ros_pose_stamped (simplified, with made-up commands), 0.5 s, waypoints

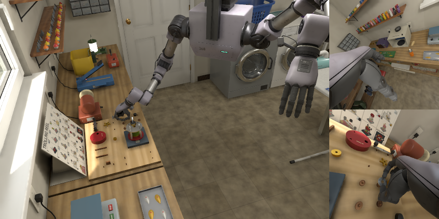R 308 -525 53, 1 -2 -100, 34 -94 2, 12, tips 15 26 109, 22 62 110, 5 43 69, -11 40 61, -27 38 56. L 592 425 635, 0 0 -100, -100 0 0, 96, tips 15 12 123, 26 -105 124, 5 -106 125, -16 -106 122, -40 -102 103. Base. Camera 1357 447 1127, -69 -42 -59, -48 88 -7
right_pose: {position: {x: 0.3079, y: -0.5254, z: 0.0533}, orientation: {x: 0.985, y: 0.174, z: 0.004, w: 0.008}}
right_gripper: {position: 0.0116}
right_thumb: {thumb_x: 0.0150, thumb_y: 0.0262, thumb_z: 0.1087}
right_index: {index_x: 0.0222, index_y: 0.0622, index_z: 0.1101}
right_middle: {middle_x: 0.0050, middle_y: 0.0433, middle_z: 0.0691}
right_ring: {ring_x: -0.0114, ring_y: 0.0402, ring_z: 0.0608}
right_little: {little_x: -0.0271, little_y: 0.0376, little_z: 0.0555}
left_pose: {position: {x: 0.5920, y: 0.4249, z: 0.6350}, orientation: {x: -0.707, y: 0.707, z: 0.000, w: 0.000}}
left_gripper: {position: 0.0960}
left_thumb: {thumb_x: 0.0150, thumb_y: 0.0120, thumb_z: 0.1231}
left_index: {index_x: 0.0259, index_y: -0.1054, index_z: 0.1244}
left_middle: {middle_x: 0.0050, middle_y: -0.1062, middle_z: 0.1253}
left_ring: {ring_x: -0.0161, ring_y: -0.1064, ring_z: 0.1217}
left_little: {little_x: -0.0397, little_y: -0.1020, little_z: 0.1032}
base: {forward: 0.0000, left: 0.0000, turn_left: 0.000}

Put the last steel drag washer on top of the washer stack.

right_pose: {position: {x: 0.3395, y: -0.4610, z: 0.1367}, orientation: {x: 0.981, y: 0.192, z: 0.001, w: 0.009}}
right_gripper: {position: 0.0000}
right_thumb: {thumb_x: 0.0162, thumb_y: 0.0336, thumb_z: 0.1061}
right_index: {index_x: 0.0217, index_y: 0.0548, index_z: 0.1064}
right_middle: {middle_x: 0.0050, middle_y: 0.0434, middle_z: 0.0636}
right_ring: {ring_x: -0.0114, ring_y: 0.0406, ring_z: 0.0575}
right_little: {little_x: -0.0272, little_y: 0.0389, little_z: 0.0519}
base: {forward: 0.0001, left: 0.0001, turn_left: 0.000}
